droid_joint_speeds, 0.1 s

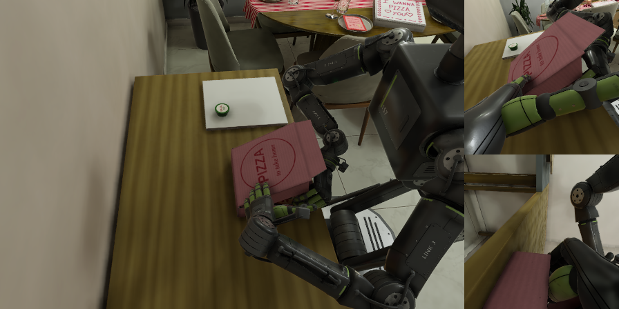R joints 55 19 -99 123 -10 -51 10, 336 141 843, 77 29 -57, -24 96 17, 0, tips 14 38 123, 19 50 124, 1 50 126, -13 46 120, -27 49 109. L joints 45 43 -33 89 101 -98 -33, 413 204 888, -43 -11 -90, -23 97 0, 96, tips 122 0 37, 25 -144 96, 2 -156 99, -18 -144 99, -39 -121 88. Torso joints 372. Base. Camera 554 612 1683, -2 -62 -78, -100 2 1

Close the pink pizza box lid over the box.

[0.00, 0.00, 0.00, 0.00, 0.00, 0.00, 0.00, 1.00, 0.000, 0.000, 0.000, 0.000, 0.000, 0.000, 0.000, 0.000, 0.000, 0.000, 0.000, 0.000, 0.000, 0.000, 0.000, 0.00, 0.00, 0.00, 0.00, 0.00, 0.00, 0.00, 0.00, 0.000, 0.000, 0.000, 0.015, 0.004, 0.009, -0.008, -0.012, -0.007, 0.000, 0.000, 0.000, 0.000, 0.000, 0.000, 0.000, 0.000, 0.000, 0.00]
